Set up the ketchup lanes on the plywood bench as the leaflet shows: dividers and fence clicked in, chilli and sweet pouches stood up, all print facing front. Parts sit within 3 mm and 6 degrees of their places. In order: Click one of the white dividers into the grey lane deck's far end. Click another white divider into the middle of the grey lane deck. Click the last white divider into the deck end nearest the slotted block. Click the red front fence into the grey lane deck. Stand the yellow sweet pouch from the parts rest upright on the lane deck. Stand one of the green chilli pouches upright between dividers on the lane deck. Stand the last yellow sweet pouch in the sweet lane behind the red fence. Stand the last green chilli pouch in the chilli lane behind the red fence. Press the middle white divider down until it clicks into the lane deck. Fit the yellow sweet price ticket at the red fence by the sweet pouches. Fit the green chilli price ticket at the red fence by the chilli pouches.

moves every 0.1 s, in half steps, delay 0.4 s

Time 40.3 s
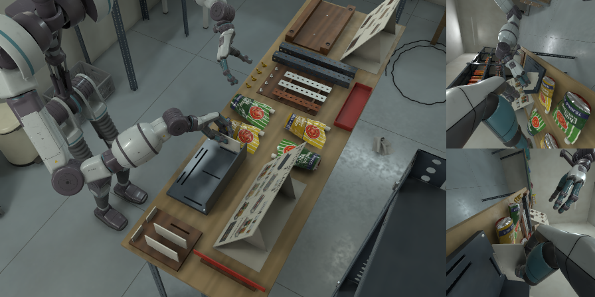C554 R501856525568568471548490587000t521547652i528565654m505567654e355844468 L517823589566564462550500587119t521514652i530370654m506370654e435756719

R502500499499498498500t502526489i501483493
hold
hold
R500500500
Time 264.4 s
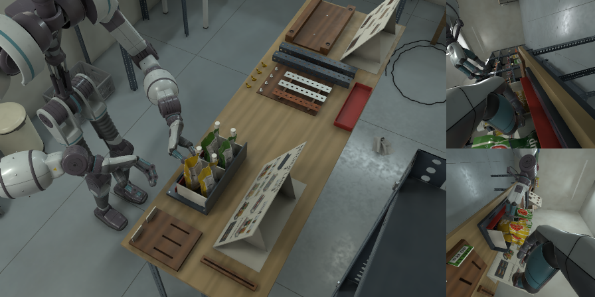C554 R431826448567552447563499577034t521531653i530585654m505585654e271791425 L471861501580534451549508587000t519451652i529433655m505431654e402859653

L521522493507498508500
L523524492
hold
L523524492505500504500
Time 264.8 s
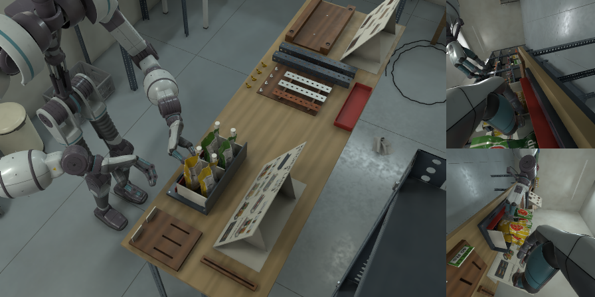C554 R431826448567552446563499577034t521531653i530585654m505585654e271791425 L471862500580535451549508587000t518451652i529433655m504431654e403859652

hold
hold
L519522494501498502500
L514520497499498498500
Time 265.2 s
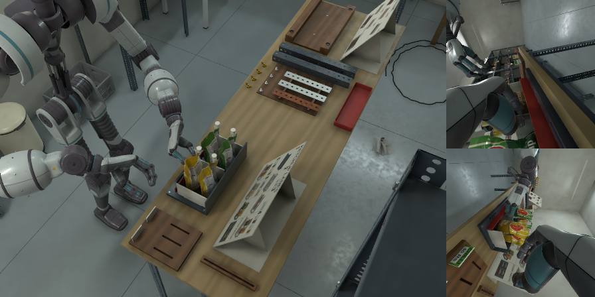C554 R430826448567552446563499577034t521531653i530585654m505585654e271791425 L471862500579538452549508587000t518450652i529433655m505430654e403859651

L512516497501500497500
L509512499501500497500
L509508499501500497500
L506504499
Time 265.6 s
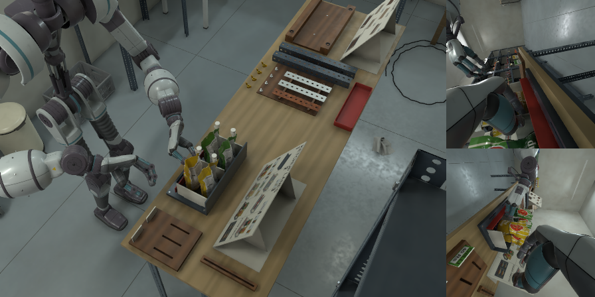C554 R430826448567552446563499577034t521531653i530585654m505585654e271791425 L471862500579538452549508587000t518450652i529433655m505430654e404859652

hold
L506502499500498500500
hold
hold
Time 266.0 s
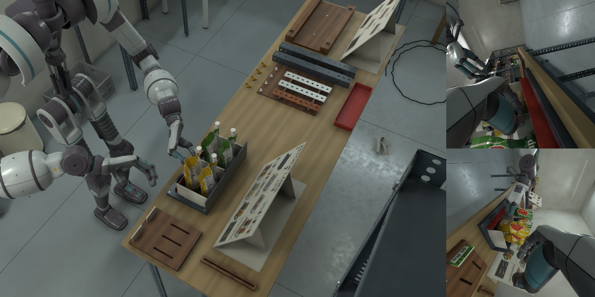C554 R431826448567552447563499577034t521531653i530585654m505585654e271791425 L471862500580535451549508587000t518450652i529433655m505430654e402859653

hold
hold
hold
L500504500
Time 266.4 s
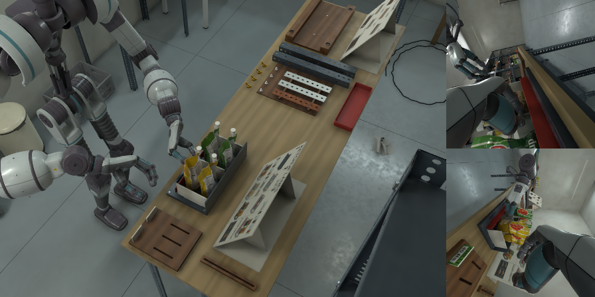C554 R431826448567552447563499577034t521531653i530585654m505585654e271791425 L471861501581534451549508587000t519450652i529433655m506430654e402859653

L498502501
L500500500502500503500
L500498500503500505500
L503498501504500507500
L502500499506500506500
L502500499506500506500
L500502500
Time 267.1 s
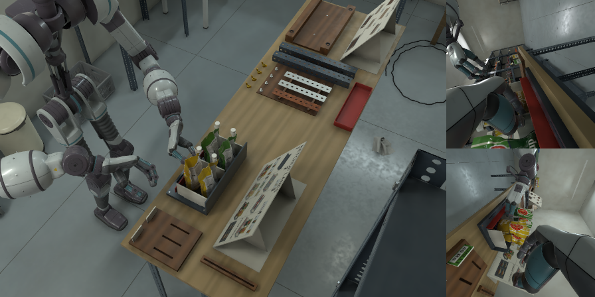C554 R431826448567552447563499577034t521531653i530585654m505585654e271791425 L471861501581534452549508587000t519450652i529433655m506430655e402859653

hold
L500504500
hold
hold
